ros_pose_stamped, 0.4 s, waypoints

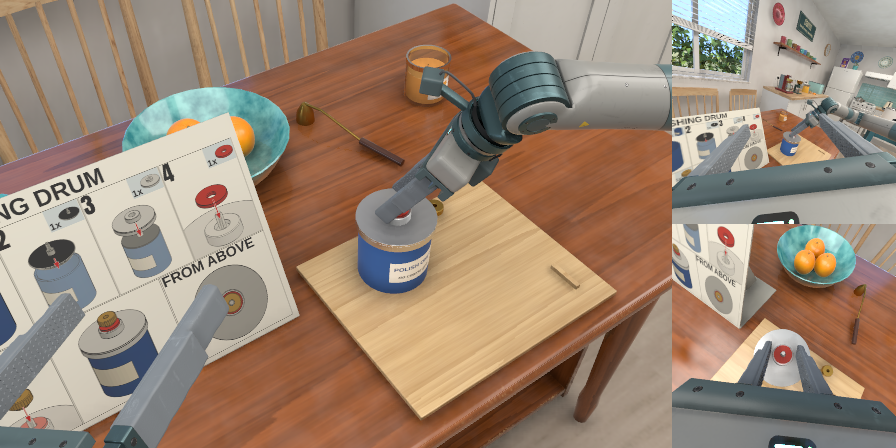R 612 -379 147, 54 7 -84, 13 -99 0, 45. L 584 54 386, 30 -95 -9, -87 -31 37, 128. Camera 284 215 786, 41 -57 -71, -82 -58 -1
right_pose: {position: {x: 0.6120, y: -0.3793, z: 0.1468}, orientation: {x: -0.956, y: -0.063, z: -0.285, w: 0.019}}
right_gripper: {position: 0.0455}
left_pose: {position: {x: 0.5838, y: 0.0535, z: 0.3857}, orientation: {x: 0.669, y: -0.315, z: 0.457, w: 0.495}}
left_gripper: {position: 0.1280}

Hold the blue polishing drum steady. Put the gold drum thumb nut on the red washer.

right_pose: {position: {x: 0.6136, y: -0.4066, z: 0.1747}, orientation: {x: -0.961, y: -0.143, z: -0.237, w: 0.015}}
left_pose: {position: {x: 0.5884, y: -0.0060, z: 0.3355}, orientation: {x: 0.663, y: -0.367, z: 0.444, w: 0.479}}
